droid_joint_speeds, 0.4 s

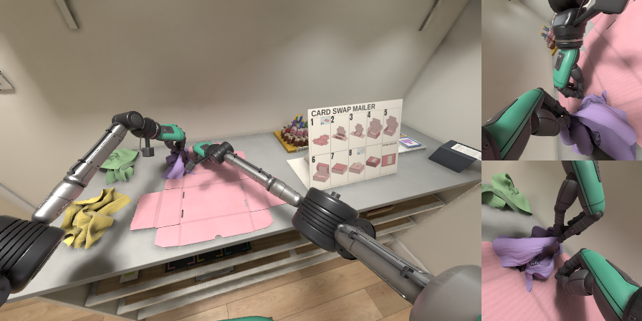R joints 64 -1 -58 49 31 -31 16, 692 109 17, 30 19 -94, 79 51 35, 0, tips 14 52 121, 21 55 127, 4 54 125, -12 51 122, -28 53 109. L joints 62 27 -35 66 63 -63 -58, 697 185 87, 37 12 -92, -41 91 -5, 0, tips 22 -45 123, 24 -57 128, 5 -40 121, -13 -47 122, -27 -49 109. Torso joints 230. Base. Head -6 33. Camera 149 -9 489, 75 -9 -66, -10 -99 1

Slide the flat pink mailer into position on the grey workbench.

[0.00, 0.00, 0.00, 0.00, 0.00, 0.00, 0.00, 1.00, 0.000, 0.000, 0.000, 0.000, 0.000, 0.000, 0.000, 0.000, 0.000, 0.000, 0.000, 0.000, 0.000, 0.000, 0.000, 0.03, -0.05, -0.01, -0.13, -0.02, 0.11, -0.13, 1.00, 0.000, 0.000, 0.000, 0.000, 0.000, 0.000, 0.000, 0.000, 0.000, 0.000, 0.000, 0.000, 0.000, 0.000, 0.000, 0.000, 0.000, 0.000, 0.000, 0.00, 0.00]
